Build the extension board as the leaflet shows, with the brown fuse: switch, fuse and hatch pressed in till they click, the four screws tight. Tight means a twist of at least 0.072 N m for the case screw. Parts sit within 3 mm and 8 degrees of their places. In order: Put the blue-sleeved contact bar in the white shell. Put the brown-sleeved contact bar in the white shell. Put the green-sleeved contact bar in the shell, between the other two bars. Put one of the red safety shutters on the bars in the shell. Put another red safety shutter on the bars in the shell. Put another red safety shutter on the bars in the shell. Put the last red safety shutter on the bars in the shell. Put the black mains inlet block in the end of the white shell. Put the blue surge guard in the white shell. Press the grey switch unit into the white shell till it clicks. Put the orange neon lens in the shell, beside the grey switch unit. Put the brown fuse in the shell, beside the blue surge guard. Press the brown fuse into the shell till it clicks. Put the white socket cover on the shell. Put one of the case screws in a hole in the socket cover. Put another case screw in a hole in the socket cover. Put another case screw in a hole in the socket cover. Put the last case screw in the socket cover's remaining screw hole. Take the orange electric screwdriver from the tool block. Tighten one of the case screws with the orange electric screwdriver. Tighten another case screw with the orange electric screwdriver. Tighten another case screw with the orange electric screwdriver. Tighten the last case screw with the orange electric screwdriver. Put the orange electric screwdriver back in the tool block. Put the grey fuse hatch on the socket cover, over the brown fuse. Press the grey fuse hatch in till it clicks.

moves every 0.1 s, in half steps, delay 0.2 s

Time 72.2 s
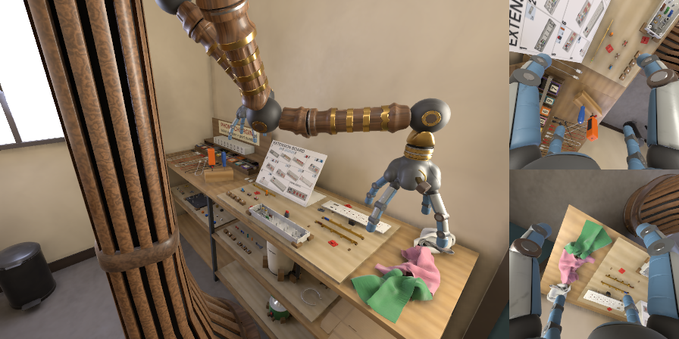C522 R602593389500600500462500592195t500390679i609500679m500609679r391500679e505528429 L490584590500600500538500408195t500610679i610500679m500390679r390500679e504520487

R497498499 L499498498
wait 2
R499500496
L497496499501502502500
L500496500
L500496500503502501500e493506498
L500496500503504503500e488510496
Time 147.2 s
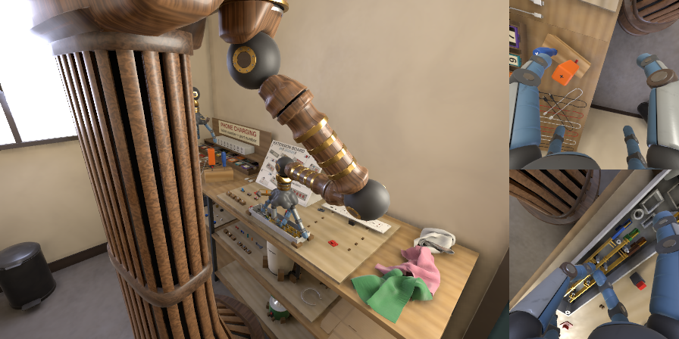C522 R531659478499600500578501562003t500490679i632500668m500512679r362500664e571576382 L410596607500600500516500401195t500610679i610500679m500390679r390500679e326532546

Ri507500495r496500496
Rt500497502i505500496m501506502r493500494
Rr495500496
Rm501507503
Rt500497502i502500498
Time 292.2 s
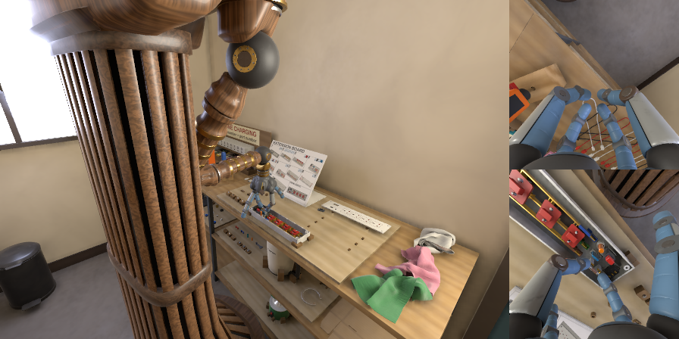C522 R512656509504600503437500577029t500476679i632500668m500524680r368500668e438583429 L390637622500600500424500435023t500522679i521500679m500479679r478500679e328518554

Ri510500492r490500492
Ri508500494r492500493
Ri504500496m500499500
Ri503500497r497500497
Ri505500496r494500495
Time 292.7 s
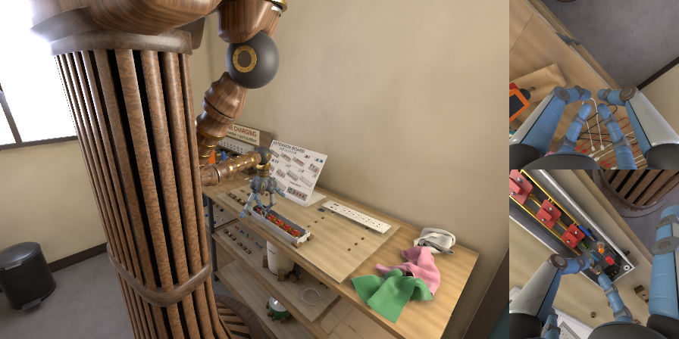C522 R512656509504600503437500578030t500476679i641500662m500525679r360500663e438583429 L390637622500600500424500435023t500522679i521500679m500479679r478500679e327518554

R499498498i503500497
R499492498i503500497e495494508
R499486498i505500496
R499482498i503500497
R501484496i507500494r499500499
Ri505500496
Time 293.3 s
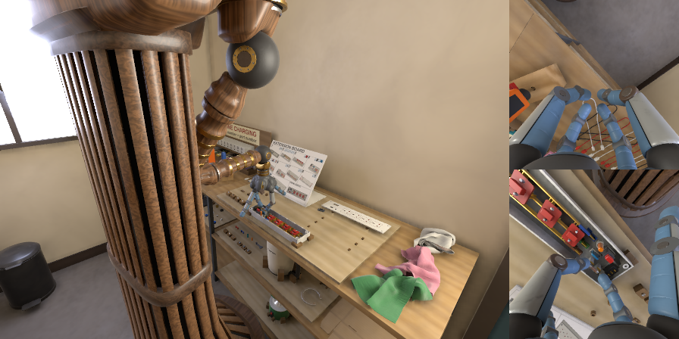C522 R512655509504600503437500578029t500476679i639500663m500525679r355500658e438582430 L390637622500600500424500435023t500522679i521500679m500479679r478500679e327518554

hold
hold
Rt500506500m500495500
R499498498
Rt500506500m500494500
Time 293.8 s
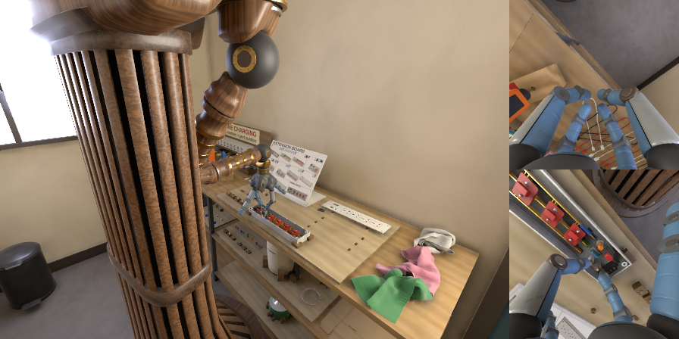C522 R512653508504600503437500578029t500476679i645500658m500525679r355500659e437582430 L390637622500600500424500435023t500522679i521500679m500479679r478500679e327518554

Rt500506499m500494499
Rt500506499m500494499
Rt500506500m500494500
Rt500505500m500495500
Rt500505500m500495500
